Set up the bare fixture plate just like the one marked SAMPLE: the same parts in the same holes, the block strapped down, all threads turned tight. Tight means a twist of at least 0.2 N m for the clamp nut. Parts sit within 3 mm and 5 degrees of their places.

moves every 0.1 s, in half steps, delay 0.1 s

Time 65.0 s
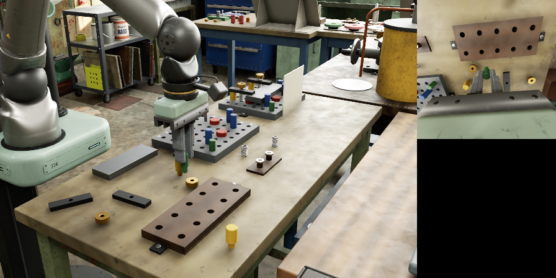C523 R486592455500600500444500417015e415494495

R492488606
R494488606
R494488608
R492490608
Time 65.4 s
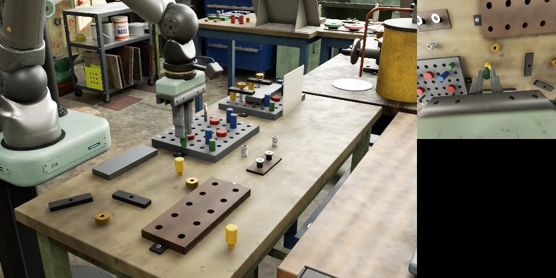C523 R484590479500600500444500417015e410487508

R492490608
R494488608
R492488606
R492488608
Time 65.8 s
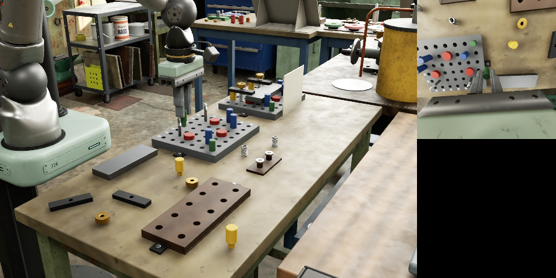C523 R483588503500600500444500417015e406484518

R492488608
R492492604
R493506592
R495524576
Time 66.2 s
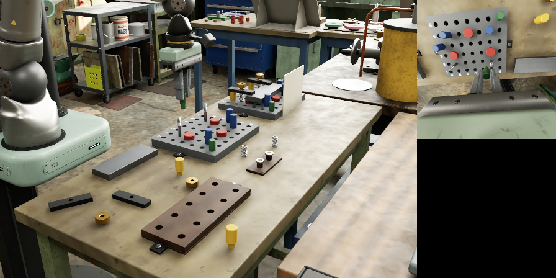C523 R482585527500600500444500417015e403482525

R498546544
R501560516
R500560502
R500550500e531514483
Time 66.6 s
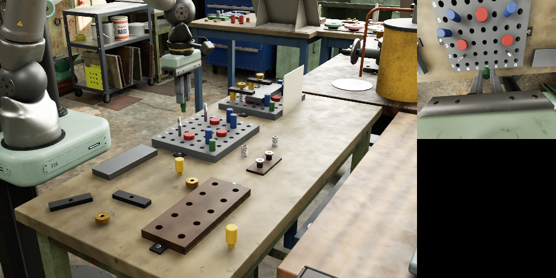C523 R482595538500600500444500417015e409484525

R500530500
hold
hold
hold
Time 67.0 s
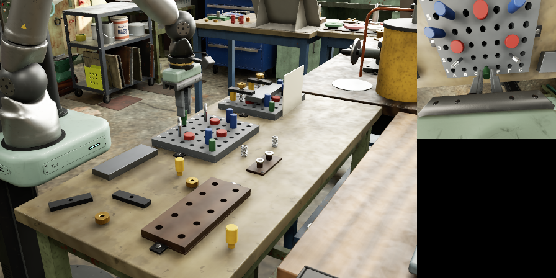C523 R482602538500600500444500417015e413486523

R500502500
R500506500
R500510500
R500512500
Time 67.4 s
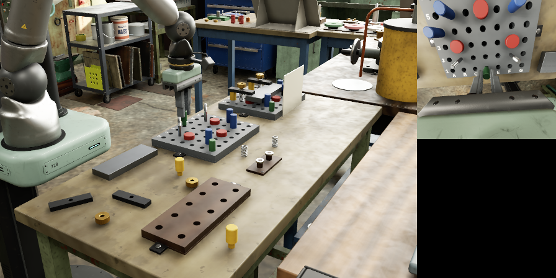C523 R482603538500600500444500417015e414486523

R500518500
R500522500
R500514500
hold
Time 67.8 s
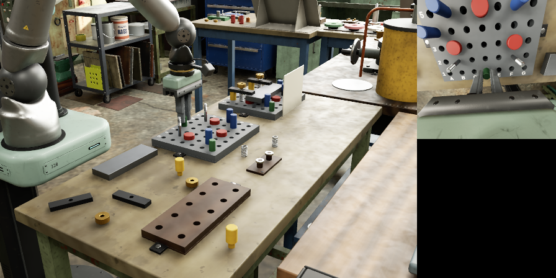C523 R482606538500600500444500417015e416487522

hold
R500502500500500500517
hold
hold
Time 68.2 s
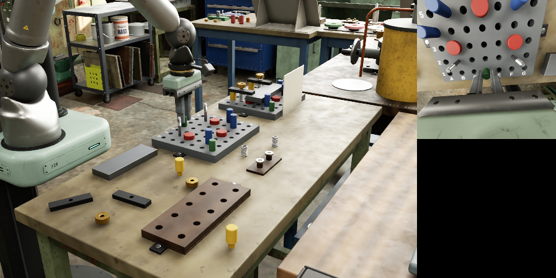C523 R482606538500600500444500417030e416487522

hold
R500488500
R500466500
R500446492
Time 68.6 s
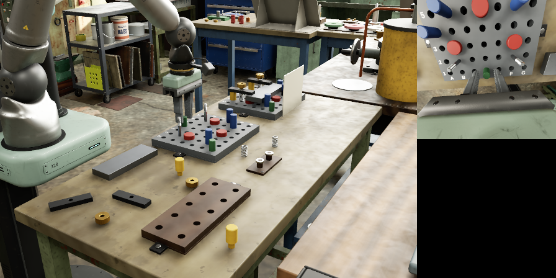C523 R482605538500600500444500417032e416487522

R501430476
R502440450
R501472422
R503498406500500502512
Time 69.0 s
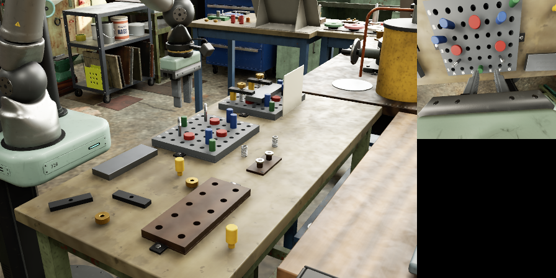C523 R482592530501600500444500417032e407483524

R502506400
R502504400
R502504400
R502504402
